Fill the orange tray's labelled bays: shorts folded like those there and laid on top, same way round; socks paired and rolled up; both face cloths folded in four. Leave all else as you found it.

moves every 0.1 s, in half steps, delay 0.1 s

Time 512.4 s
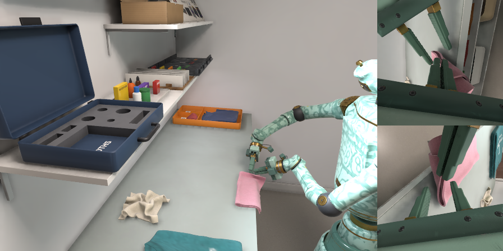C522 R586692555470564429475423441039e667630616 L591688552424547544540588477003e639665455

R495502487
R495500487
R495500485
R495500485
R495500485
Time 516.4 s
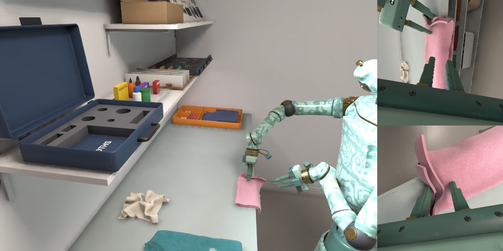C522 R582696545490596474466472410036e642616598 L608682515427553543546585473021e650672422

R502500500
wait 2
R503500504500500500492
R503500505500500500490
R503502505500498500493
R503500505500498500490
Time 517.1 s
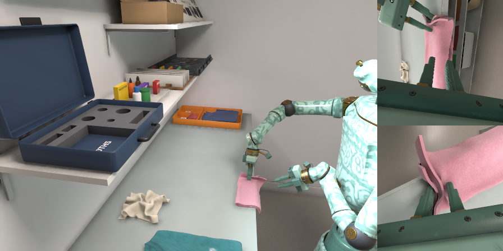C522 R582697546490596474466472410022e642616599 L608682515427553543546585473021e650672422

R503500505
R502500508500500500493
R504502507
R504502507500500500495
R503502505
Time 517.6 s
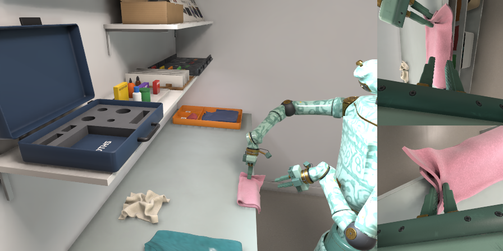C522 R583697547490596474467472410012e643616600 L608682515427553543546585473021e650672422

R503502505
R503502505
hold
hold
R502502502500500500495
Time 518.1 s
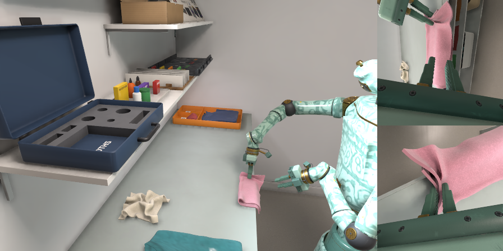C522 R583697548490596474467472410010e643616601 L608682515427553543546585473021e650672422

hold
hold
hold
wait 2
R500492498502500498500e493488493 L500496488e493494487
R499484496504498497500 L500492478500500498500
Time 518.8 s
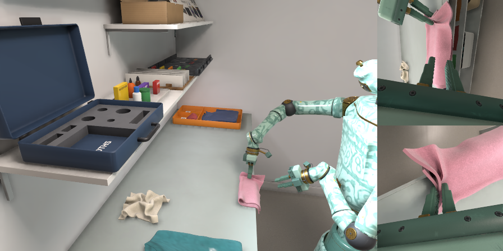C522 R583696548490596474467472410008e643615600 L608682515427553543546585473021e649672421

R500478492505496497500 L498492472497500496500
R500476492504494497500 L498492472497500496500
R498474492504494499500 L498492472499500496500
R498476490504496499500 L498492472499500496500
R497478486504494499500 L498492472497500496500
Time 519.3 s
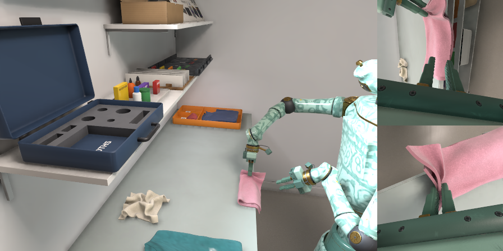C522 R583690546493597478471477407008e641611598 L607680507429556542549583472021e649670415

R497480486506494499500 L498492472
R497480486506494499500 L499492474498500498500
R497480486504494497500 L498492472497500496500
R497480486504494497500 L499494474
R497482486506494499500 L498494472499500496500
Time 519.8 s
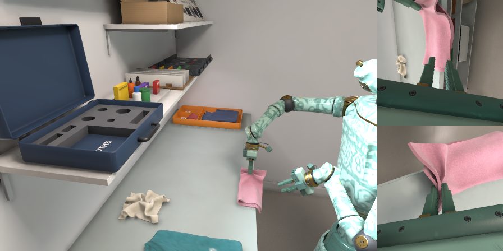C522 R582685543496598481475481405008e639608595 L606678500430559541551581470021e649668410

R497482484506494499500 L498492472
R497482484506496499500 L498492472497500496500
R496484482 L496492472
R496486482504500499500 L499492474497500496500
R498484480506500499500 L499492474e493482473
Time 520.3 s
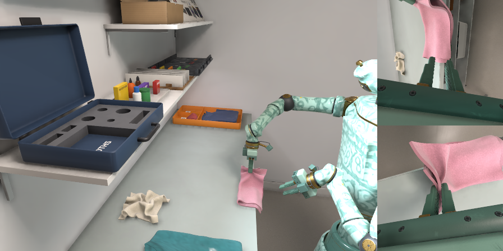C522 R580681538498599486478485403008e635605590 L606676492433562540554578469021e649665401

R498484480506500499500 L498492472500500498500
R496486480506500499500 L498492472499500496500
R497488484506500499500 L499494474497500496500
R500490490 L499494484
hold
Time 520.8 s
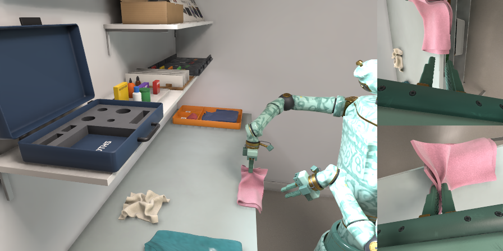C522 R580677533499600490478490403007e633602585 L605674485434564539555577468021e648660395

hold
R500500500
hold
hold
L483504505502496489496
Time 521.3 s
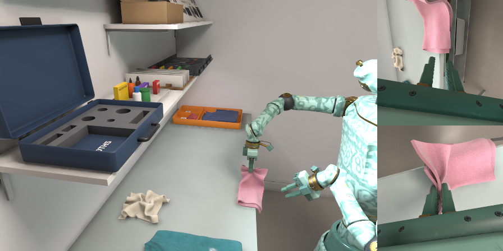C522 R580677533499600490478490403007e632602585 L605674485434564539555577467021e648660395

L466508513504494481492
L458510516505494476500
L458510515505494476497
L460508514505494476500
L460506514505494476500
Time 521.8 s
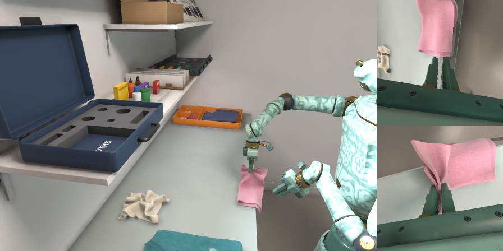C522 R580677533499600490478490403007e632602585 L596677489444574538570566473010e642660400

L458506516505494476500
L460508516505494476490
L460508516505496476500
L460508514504496477500
L465514517500496478500
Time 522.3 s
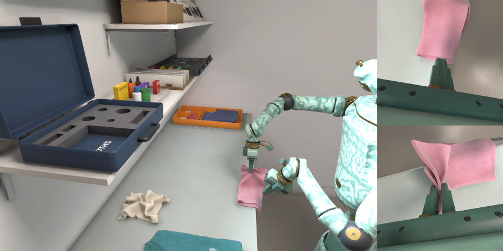C522 R580677533498600490478490403007e632602585 L584679493460583539584550480000e633657407

L471524520496498478500
L475528519494498481500
L473528520494498481500
L471528520494498481500
L475530519494500481500
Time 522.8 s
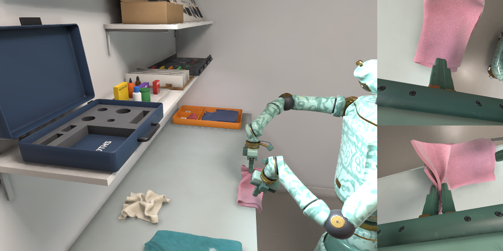C522 R580677533498600490478490403007e632602585 L575687499478591534593530480000e624654420

L484536513496500489500
L493538505
L498526500
hold
L500500500500500500500
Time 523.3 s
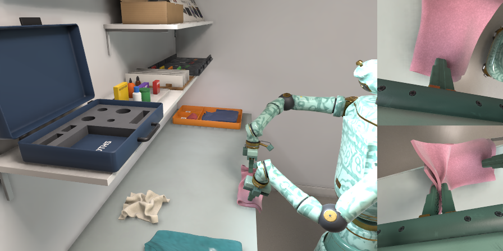C522 R580677533499600490478490403007e632602585 L573695501483593532595524479000e623655425

hold
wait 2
L502500502
L502502502
hold
L500502500
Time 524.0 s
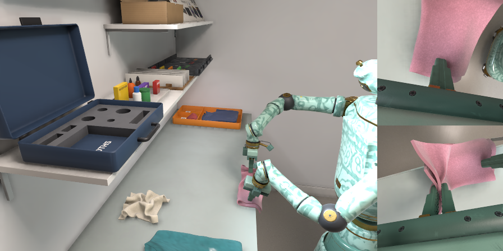C522 R580677533499600490478490403007e633602585 L573695501483593532595524479000e623655425

L500504500
L500504500
L500504500
hold
hold
